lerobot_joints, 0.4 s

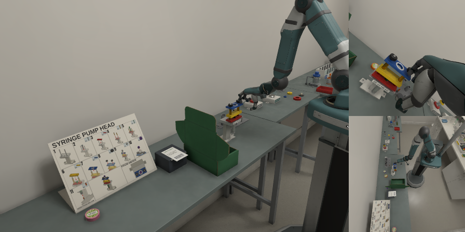R joints 78 29 144 -48 0, 167 -438 231, 7 -31 -95, 19 -93 31, 38, tips 15 9 116, 14 80 116, 6 43 74. Torso joints 778. Base. Camera 1110 592 763, -41 -82 -39, -89 46 -4
{"j1.pos": 78.1, "j2.pos": 29.1, "j3.pos": 143.7, "j4.pos": -48.0, "j5.pos": 0.1, "grip.pos": 39, "thumb_x.pos": 15.1, "thumb_y.pos": 8.9, "thumb_z.pos": 115.9, "index_x.pos": 14.4, "index_y.pos": 80.2, "index_z.pos": 116.0, "middle_x.pos": 6.3, "middle_y.pos": 43.3, "middle_z.pos": 74.0, "t1.pos": 778.5, "forward.pos": 0.0, "left.pos": 0.0, "turn_left.pos": 0.0}

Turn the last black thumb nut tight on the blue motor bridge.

{"j1.pos": 78.1, "j2.pos": 30.7, "j3.pos": 138.9, "j4.pos": -44.5, "j5.pos": 0.1, "grip.pos": 42, "thumb_x.pos": 14.3, "thumb_y.pos": 8.9, "thumb_z.pos": 115.9, "index_x.pos": 15.7, "index_y.pos": 85.8, "index_z.pos": 117.0, "middle_x.pos": 6.4, "middle_y.pos": 43.4, "middle_z.pos": 73.7, "t1.pos": 778.3, "forward.pos": 0.1, "left.pos": 0.0, "turn_left.pos": 0.1}
